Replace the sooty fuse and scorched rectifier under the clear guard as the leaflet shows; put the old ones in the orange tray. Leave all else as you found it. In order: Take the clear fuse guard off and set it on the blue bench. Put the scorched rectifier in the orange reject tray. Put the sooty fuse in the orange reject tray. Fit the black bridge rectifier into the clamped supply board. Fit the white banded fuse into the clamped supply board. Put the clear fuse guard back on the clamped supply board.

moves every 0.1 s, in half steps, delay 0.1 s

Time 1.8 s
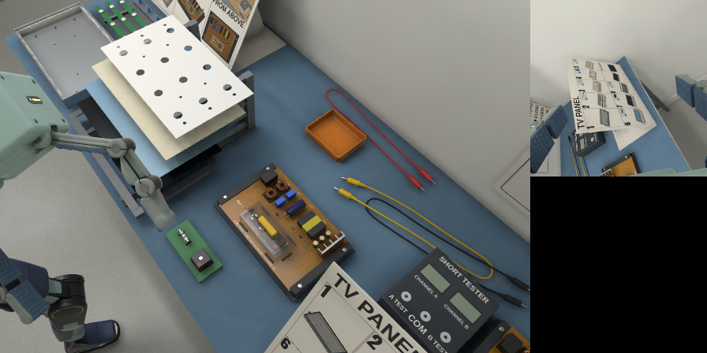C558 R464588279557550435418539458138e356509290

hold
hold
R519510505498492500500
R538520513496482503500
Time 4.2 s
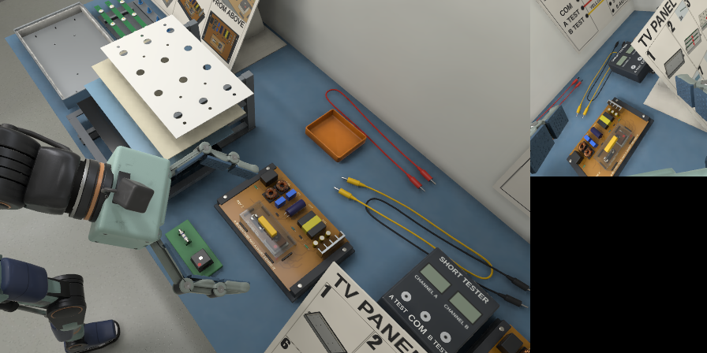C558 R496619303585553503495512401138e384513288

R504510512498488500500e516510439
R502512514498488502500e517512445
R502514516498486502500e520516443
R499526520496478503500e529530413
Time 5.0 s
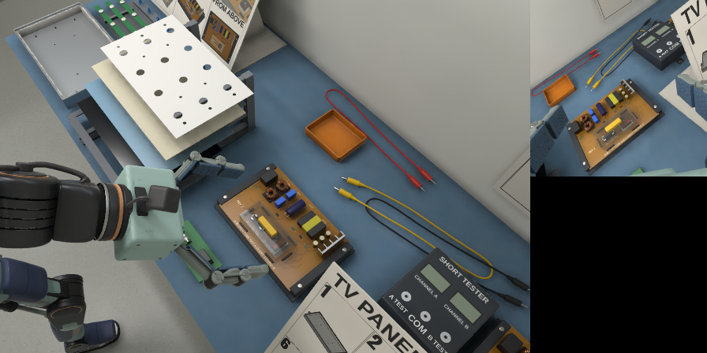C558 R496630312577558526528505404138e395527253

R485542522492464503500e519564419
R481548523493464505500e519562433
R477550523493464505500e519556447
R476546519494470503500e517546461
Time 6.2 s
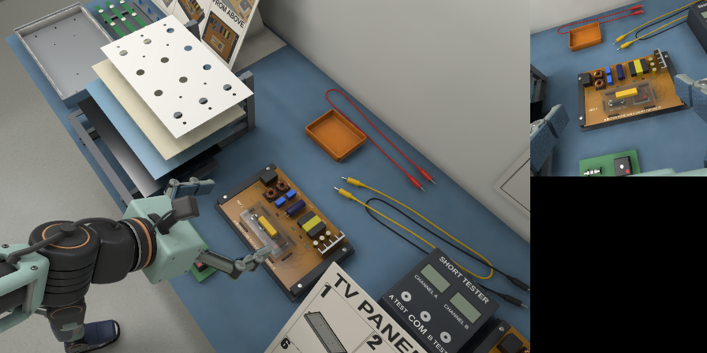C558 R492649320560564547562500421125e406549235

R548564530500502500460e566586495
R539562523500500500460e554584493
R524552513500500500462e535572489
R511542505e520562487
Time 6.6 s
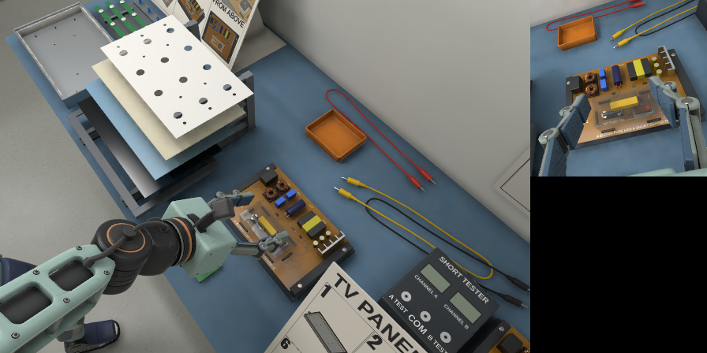C558 R500663325560565547562500421068e417566234

R504532501e510556485
R502518500e502540484
R500506500e499522490
R500502500e499510496
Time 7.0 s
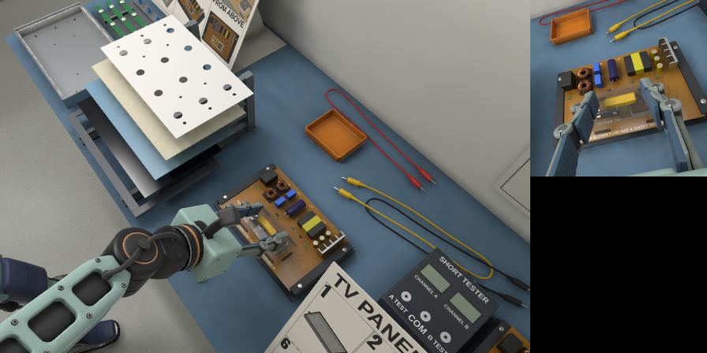C558 R500667325560565547561500421060e418574231

R500500500e500502498
hold
R500500500500500500471
hold
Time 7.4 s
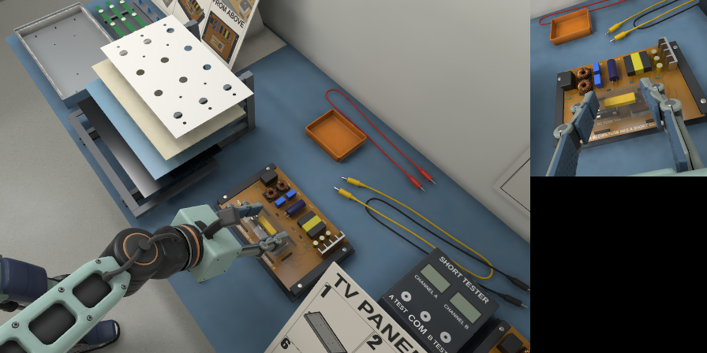C558 R500667325560565547561500421059e418575231

hold
hold
hold
hold
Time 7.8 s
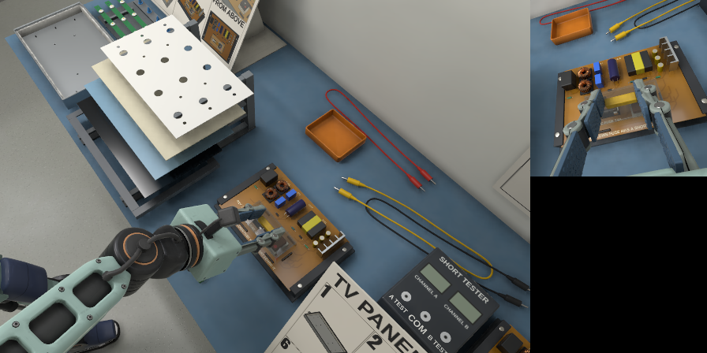C558 R500667326560565547561500421043e418575231

R502498498
R502486498
R502472498
R500460498
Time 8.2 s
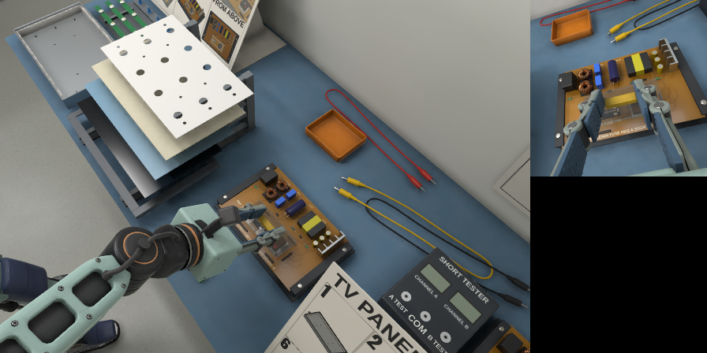C558 R501664325560565547561500421042e417571231

R498462502
R498474502
hold
hold
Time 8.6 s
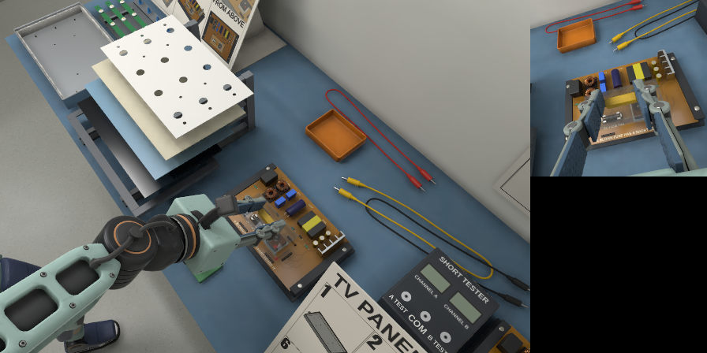C558 R500659325560565547561500421042e416565233

hold
R496498482
R491496463
R486496441e459490469
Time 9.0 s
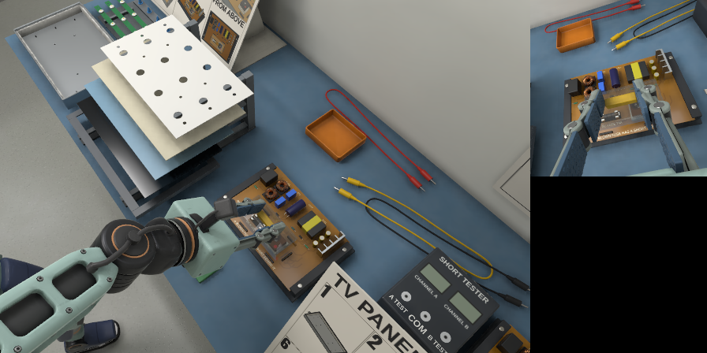C558 R499659322560565547561500421042e413564231

R482498426e446494459
R478504416e442496458
R478512416e444504459
R486536439e464534460
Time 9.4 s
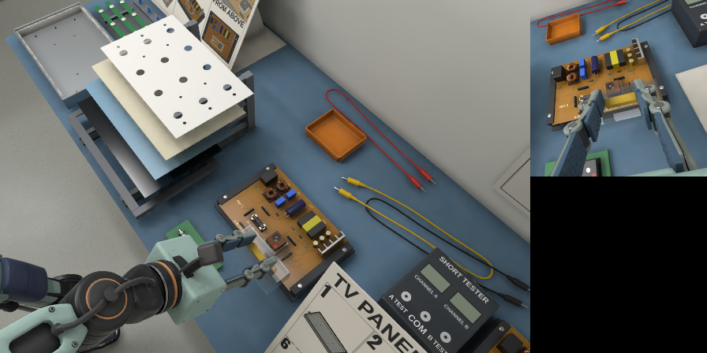C558 R495659305560565547561500421042e401564221

R493558465e487564465
R498558484e498566474
R499540494e502552484
R500520498e501528492
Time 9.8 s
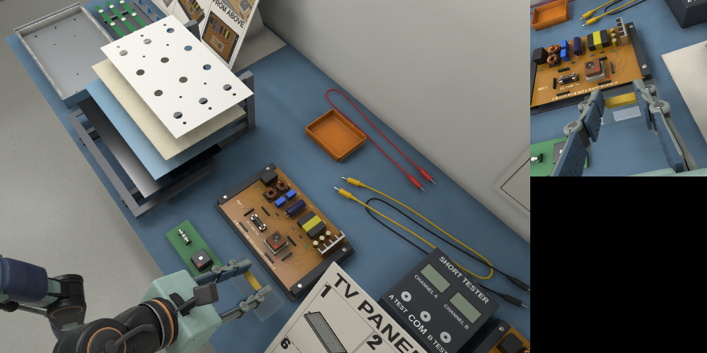C558 R494670300560565547562500421042e399577216

R500506500e502510500
hold
hold
hold
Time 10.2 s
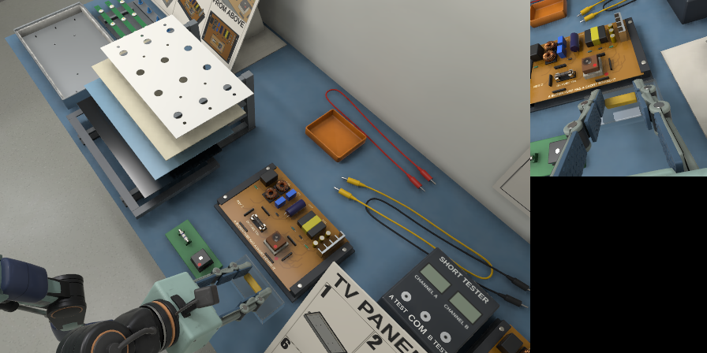C558 R494671300560565547561500421042e400578215

hold
R500508500
R500516500
R500514500
R500506500500500500517
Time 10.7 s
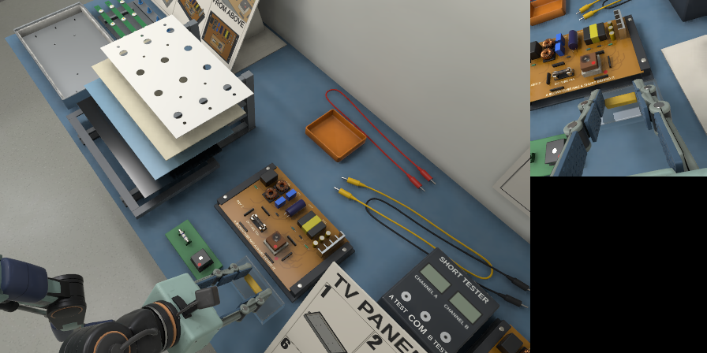C558 R494674300560565547561500421042e400580215

hold
hold
hold
hold
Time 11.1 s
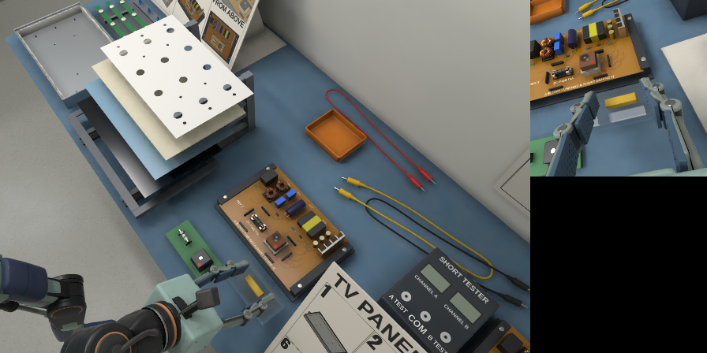C558 R494674300560565547561500421060e400580215

hold
R500478500
R503456506500500500480
R515448534
R531456564502500498500
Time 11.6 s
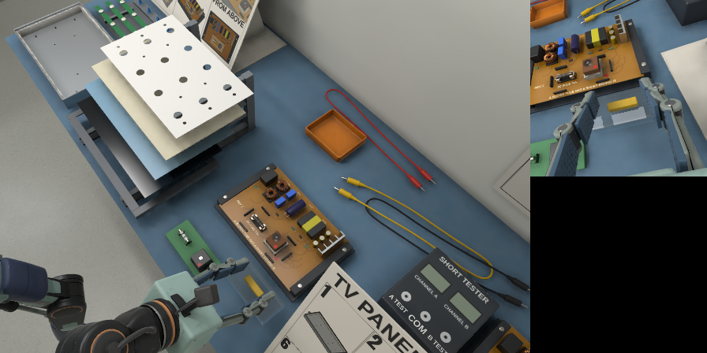C558 R494668301560565547561500421057e401573218

R544476583
R544498583504500497500
R530520560
R514532528502502498500e522566499
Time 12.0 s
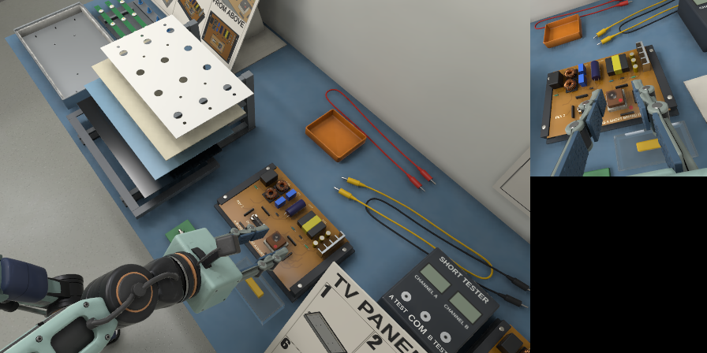C558 R503664318561563548562501421040e413578225

R505522509
R500506502500500498500
R500500500
hold
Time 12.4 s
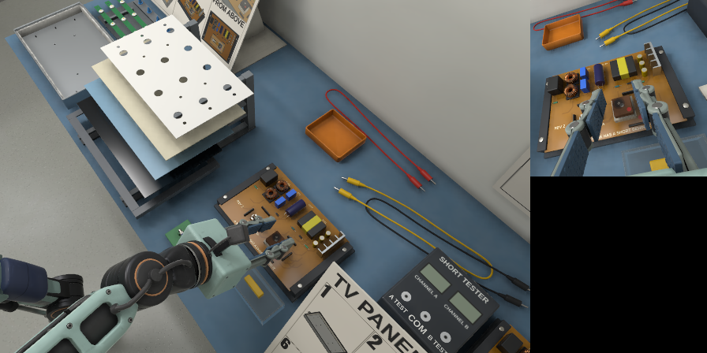C558 R504668320562563548561500421040e414584224

R500504500
R500512500
R500520500
R500524500
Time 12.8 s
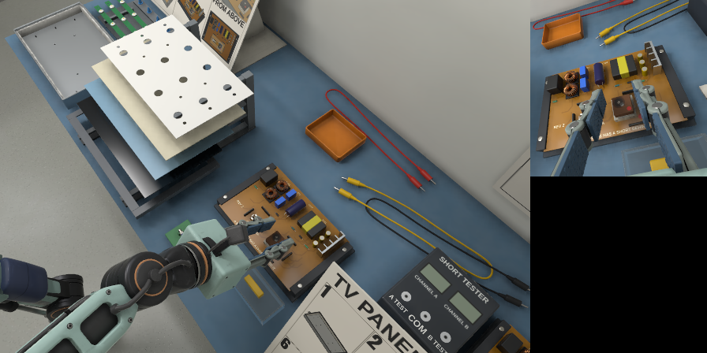C558 R504670320562563548561500421040e415586224

R498522500502500498500
R498514500
R500506498
hold
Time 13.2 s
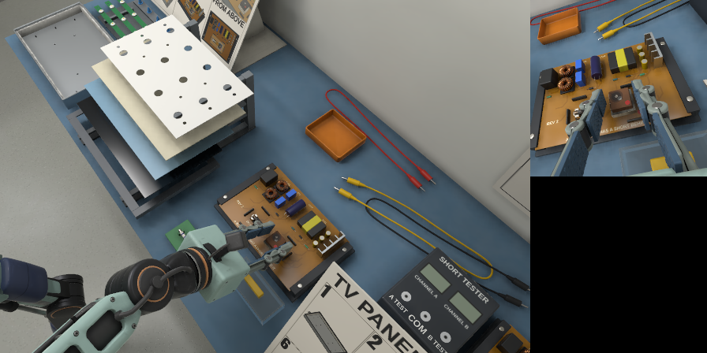C558 R504673320562562548561500421040e414591223

hold
R500500500500500500475
hold
hold
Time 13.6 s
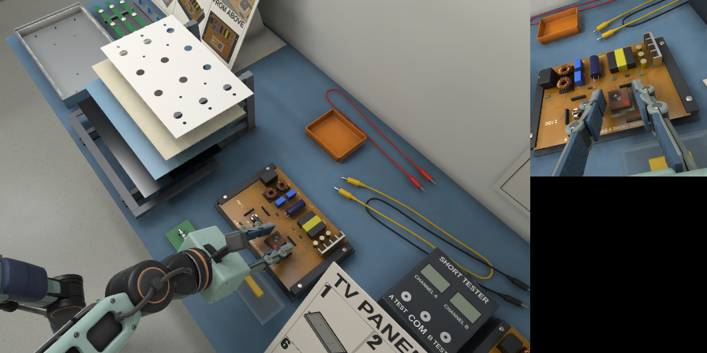C558 R504674320562562548561500421032e414591223

hold
hold
hold
R500498498
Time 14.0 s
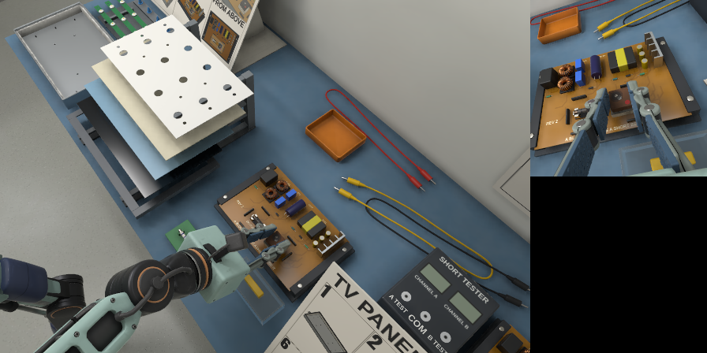C558 R504674321562562548562500421027e414591223

R500486500
R502474500
R503458506
R504460512
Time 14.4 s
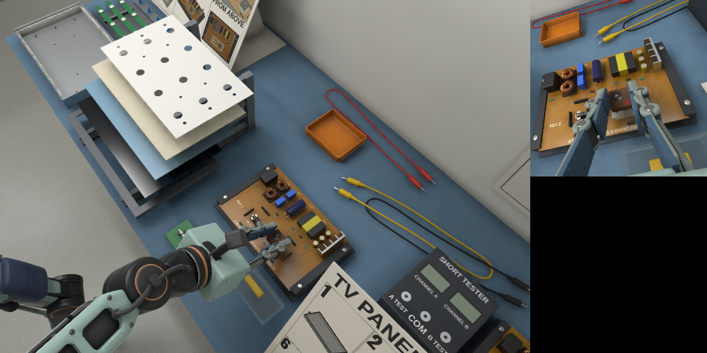C558 R504669321562561548561500421027e414586224

R503474510
hold
hold
R500500500
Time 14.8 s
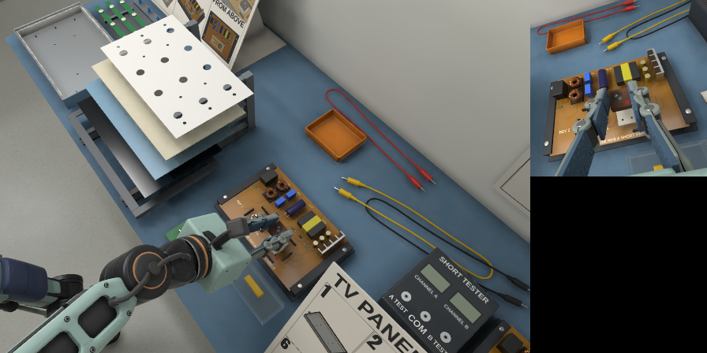C558 R505665322562562548561500421027e415583225

R501498504
R506494517500498502500
R517490538500496502500
R528488561498494500500
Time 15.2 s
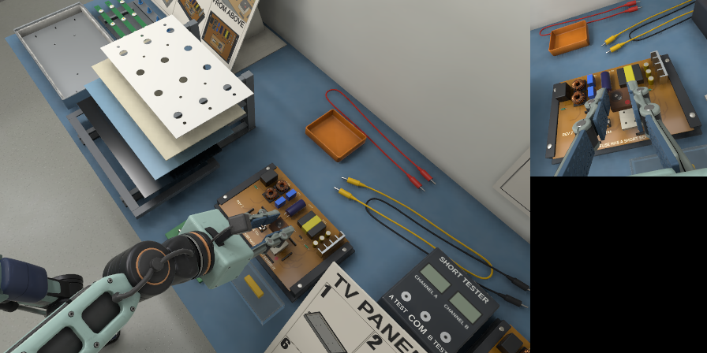C558 R507664326561562549563500422027e418580228

R535486580498492500500e553480565
R541488591498492500500e557480577
R541494593498492502500e556484585
R541500593500492502500e553488590
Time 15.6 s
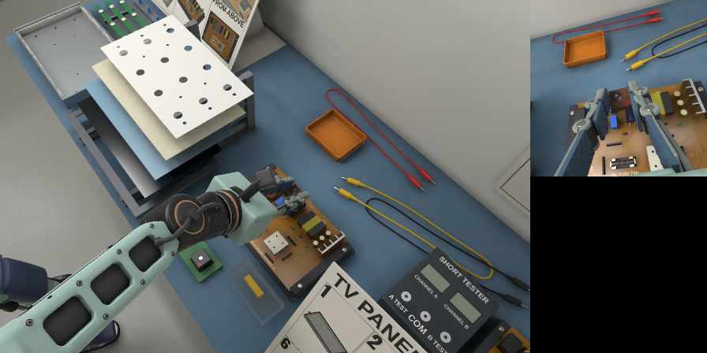C558 R515662345557563552567500426027e430576245

R541504591500492500500
R541506591500492500500
R541510591498492500500
R539518590498492500500
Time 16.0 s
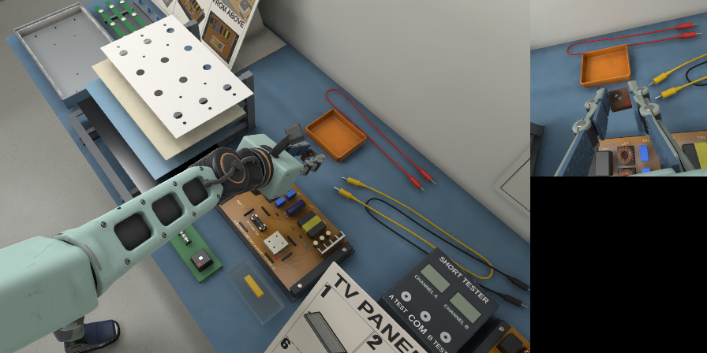C558 R524663364553564556572500431027e439572268

R540524589498492502500
R540530585500492500500
R541526579500494498500
R530532556498494500500
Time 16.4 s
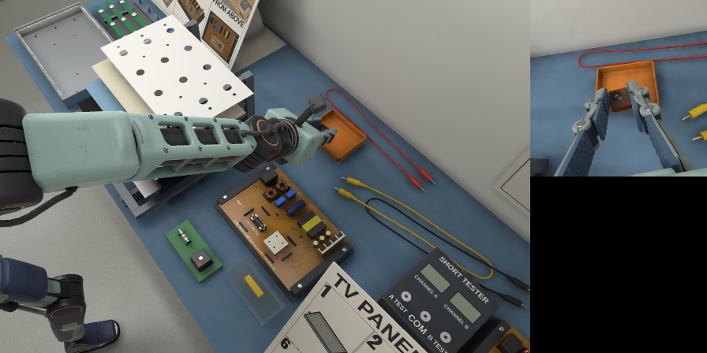C558 R533669383549564559577501436027e441570303

R521524537
R508514517
hold
R501502496
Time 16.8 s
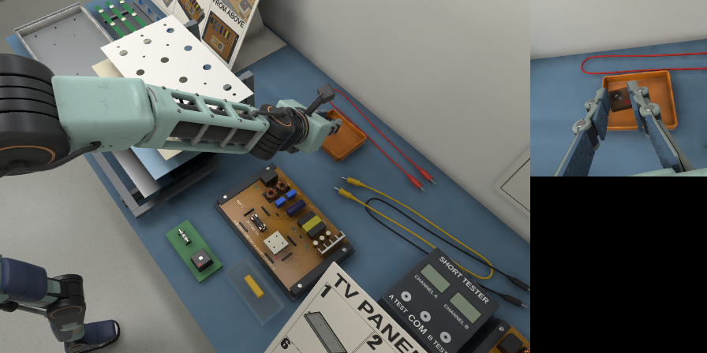C558 R535672389548564559577501437027e441574311

hold
R500504500
R500514498
R501526496
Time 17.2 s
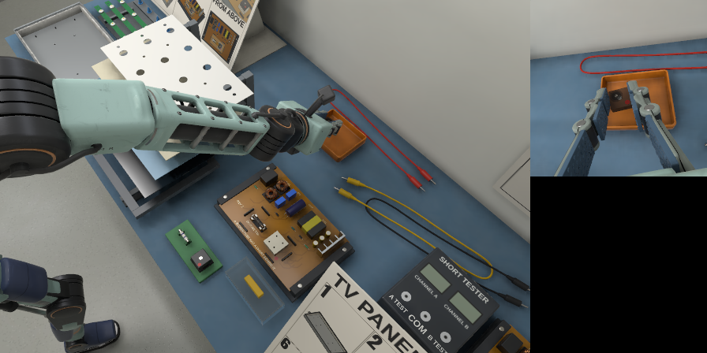C558 R535673388548565559577501437027e441575311

R503530495500498498500
R504526497
R502516498500500500500
R502506498500500500514
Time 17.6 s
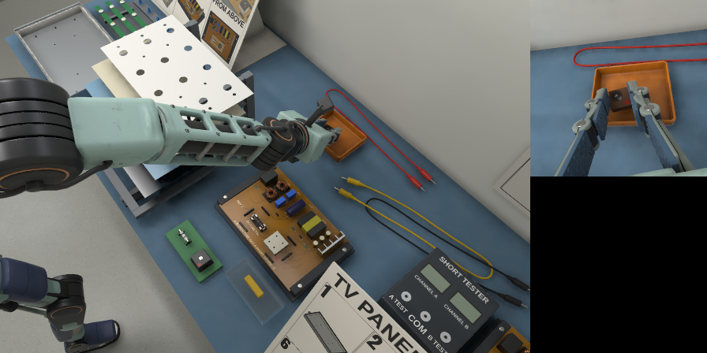C558 R536679388548564560578500437027e443580310

R500502498500500500510
hold
hold
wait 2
R497480496
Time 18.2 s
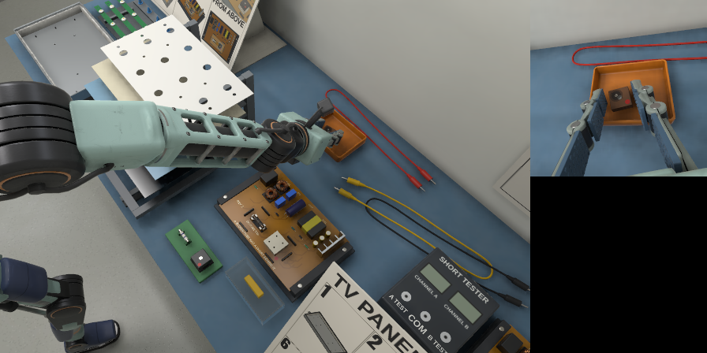C558 R536679387548564560578500437037e443580310

R494458489
R487444476496492501500
R479446465492482501500
R474458457490474499500e485450490
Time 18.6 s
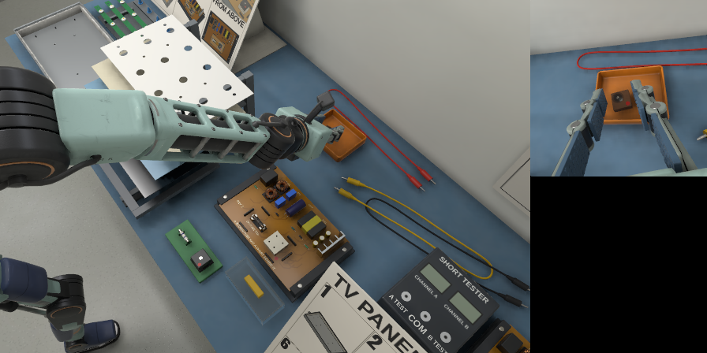C558 R534670384546565560580499440037e440569309

R471472451488468500500e488464486
R469482448486464502500e490476489
R467484450486464502480e493482491
R465488448486466502500e494484489
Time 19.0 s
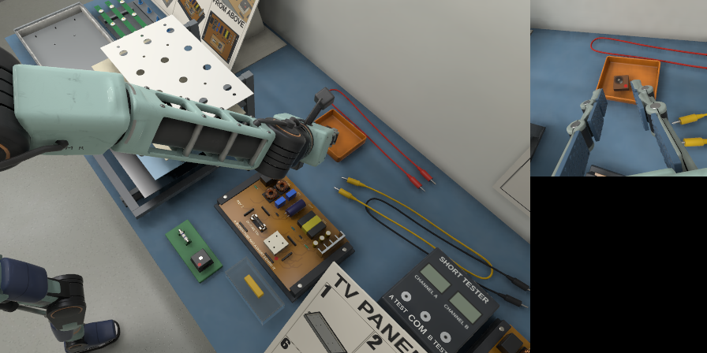C558 R527664373531571563592494461037e438562305

R464492446486464502500e496488484
R462496443486464502500
R460500441486464500500
R458500445486464500500
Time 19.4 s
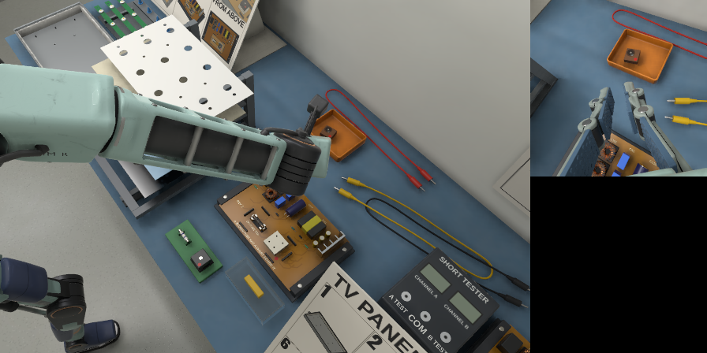C558 R520662361515577561599492486017e437559302

R458502445484464502500
R460504445484464502500
R460502445486466500500
R460502445486466500500e497494506
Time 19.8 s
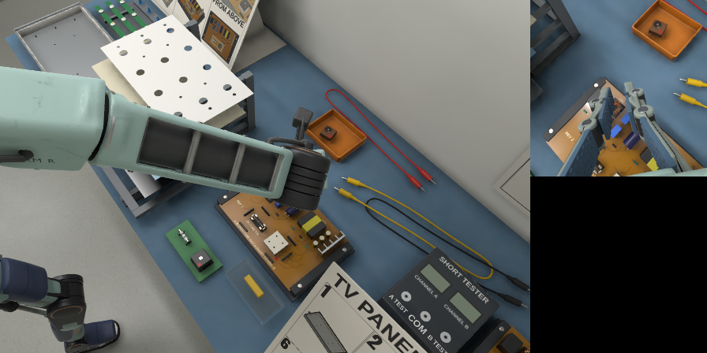C558 R511662350500584555599492513017e436558300

R460502445486464502500e496498515
R461504449486464502500e497500523
R465508450486466502500e498502529
R470518458486466502500e501512534
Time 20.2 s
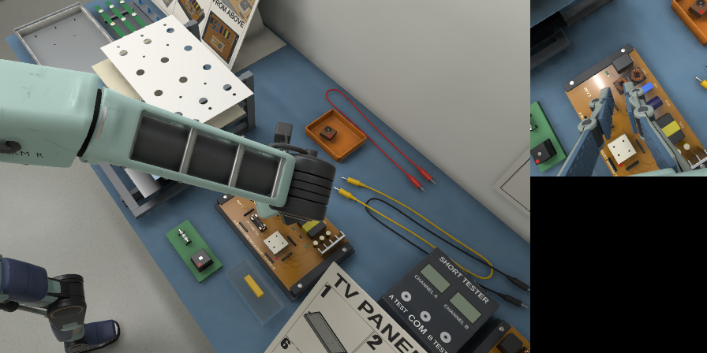C558 R502662338487589544592495539017e435557304

R478530471486466500500e507526535
R486540484486470500500e509534537
R495536493490476501500e508536529
R500522498494486501500e508524515
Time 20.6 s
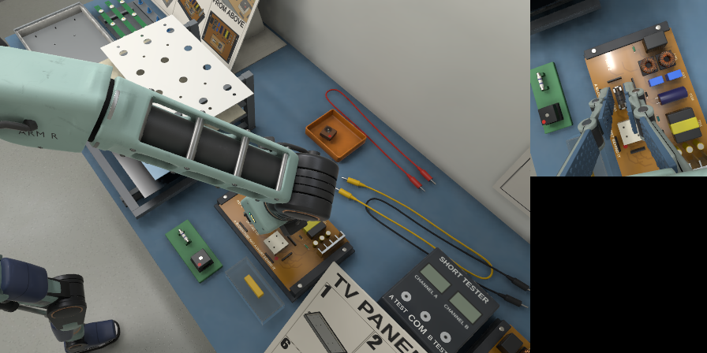C558 R498669332478592531581500559017e437563311

R500510500
hold
hold
R500510500500502500500
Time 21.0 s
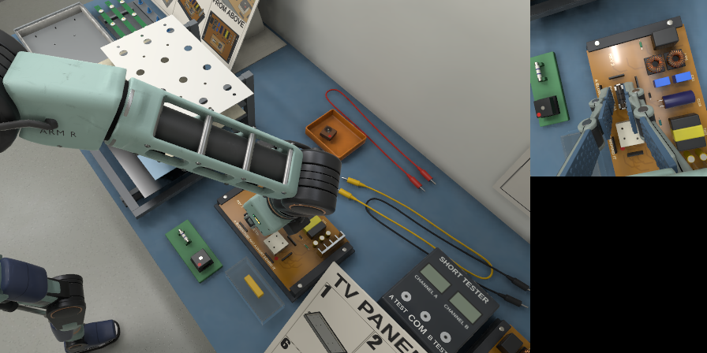C558 R498671332476593529578501562017e437564312

R500520502
R500516502498502500500
R500506500
R500500500500500498500
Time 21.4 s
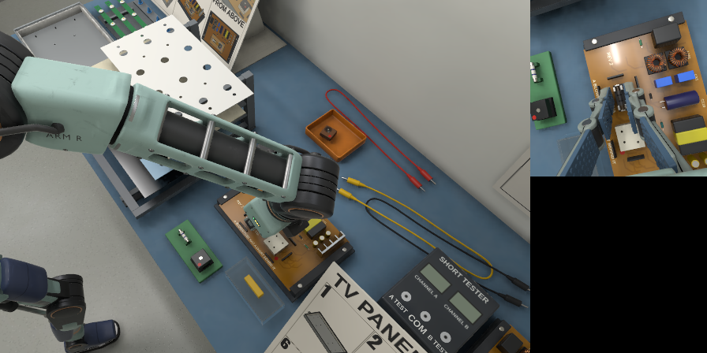C558 R498674332476593528579501561017e438566312

R500500500
hold
R500500500500500500483
hold
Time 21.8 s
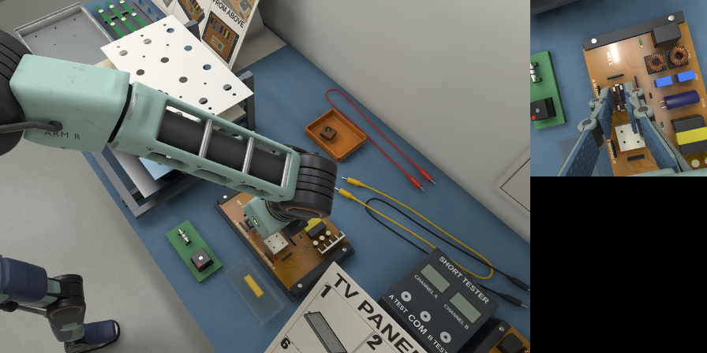C558 R498674332477593528579501561017e437565312

hold
hold
hold
hold
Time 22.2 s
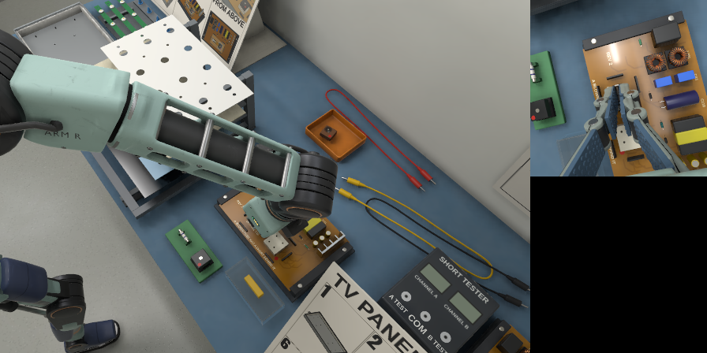C558 R498674332477593528579501561005e438565312

R500498500
R500488500
R502474502
R505458505
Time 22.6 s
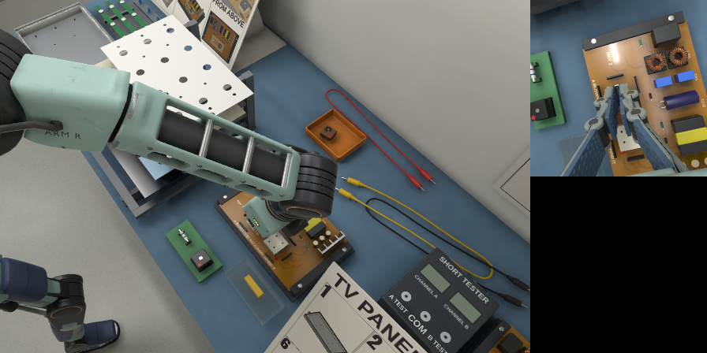C558 R498673332477593528579501561005e437564312

R505456509
R503474508
hold
R500502500
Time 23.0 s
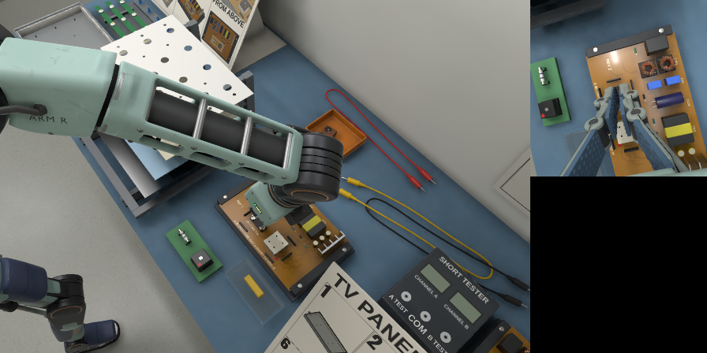C558 R499665334477593528579501561005e436562313

hold
R502500502500502500500
R512494514504510499500
R526488529508520501500
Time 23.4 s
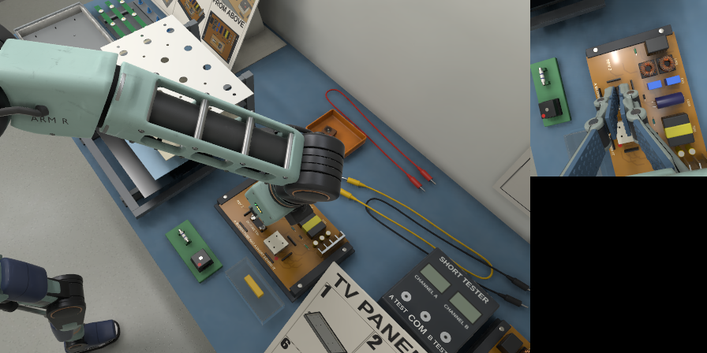C558 R500665334478593529580501560005e436562312

R536486540512528500500
R540488545514532500500
R542490545514534498500
R544492544514536498500
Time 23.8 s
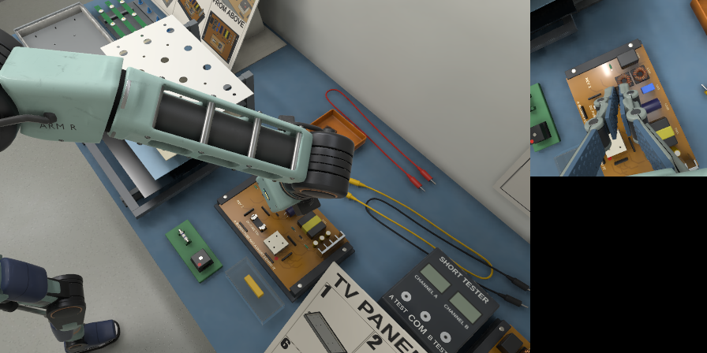C558 R507663343484590541591497542005e438565311

R543496547514534498500
R543500549514534500500
R545504548514534500500
R545508546514534498500
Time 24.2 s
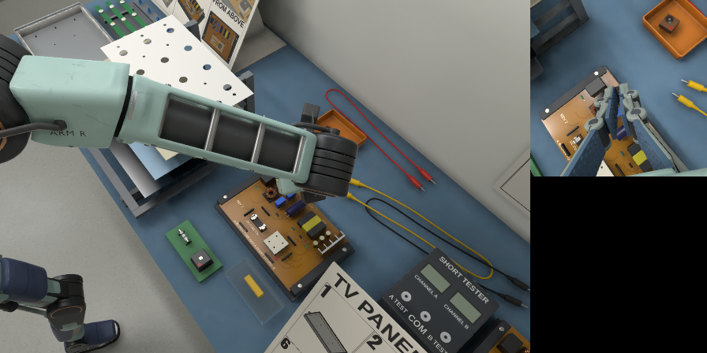C558 R516662352495586551598494520005e438567312

R543508547514534498500
R543506547514534498500
R545508546514534498500
R543510547514534498500
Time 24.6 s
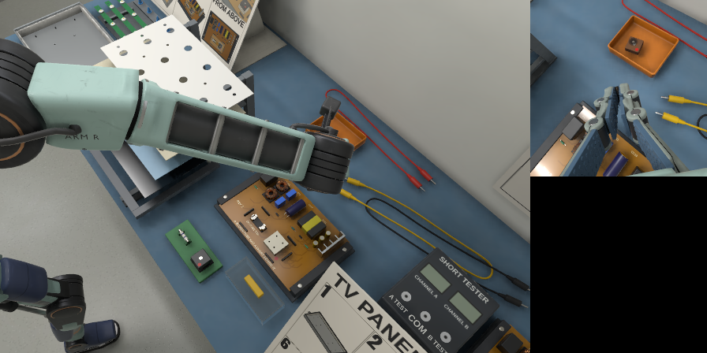C558 R526664363511579560599493491005e439571314

R543512547514534498500
R543514547514534498500
R542518545514534498500
R542520543512536500500
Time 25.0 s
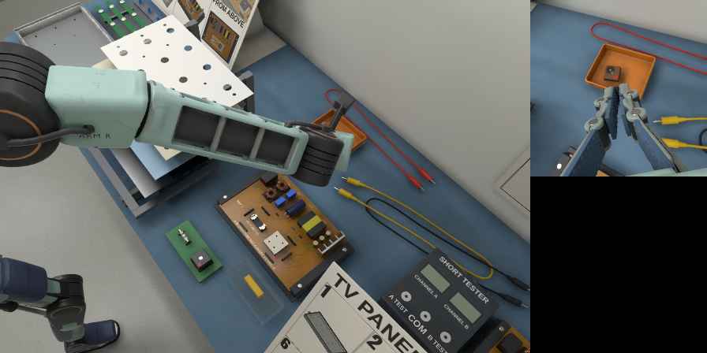C558 R536666374527573563594494466005e440576317

R540526541512536500500
R538526541514534498500
R533526534512528498500
R526522527508522499500
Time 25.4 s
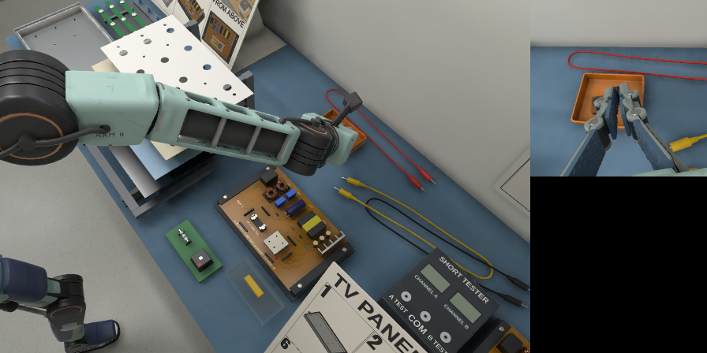C558 R544672382543567561582499443005e440583321

R514512516504514497500
hold
hold
hold
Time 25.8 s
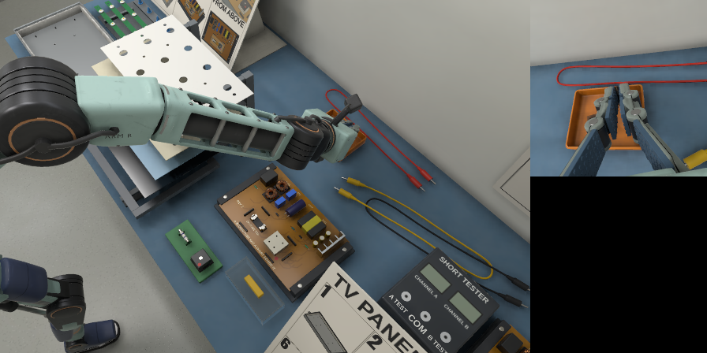C558 R547674385549564559577500436005e440585323

R500512502
R499524504
R499528504502498500500
R500524502
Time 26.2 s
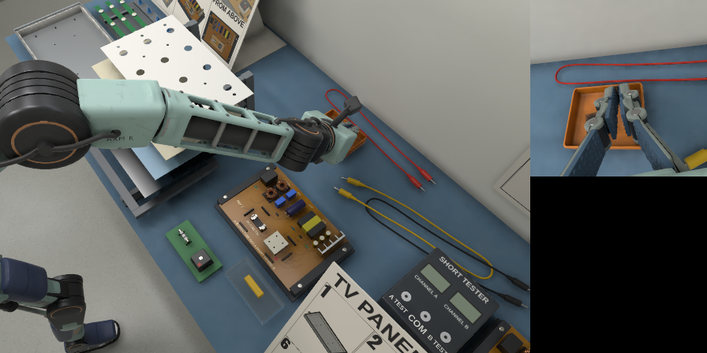C558 R547677386548565559577500437005e440588323

R500514500
R498508502500500500514
R500502500500500500509
R500500500
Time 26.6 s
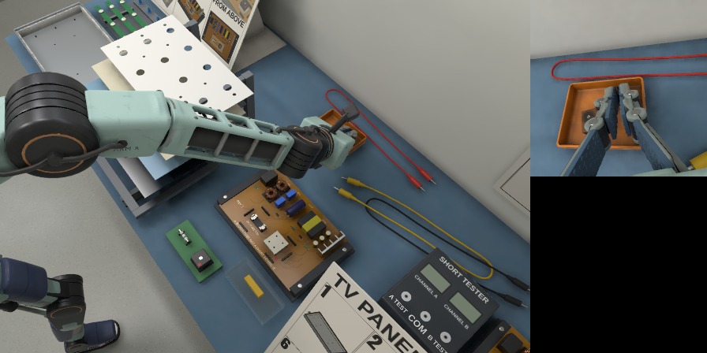C558 R547680386548564560578501437009e441590322

hold
hold
hold
R497480496
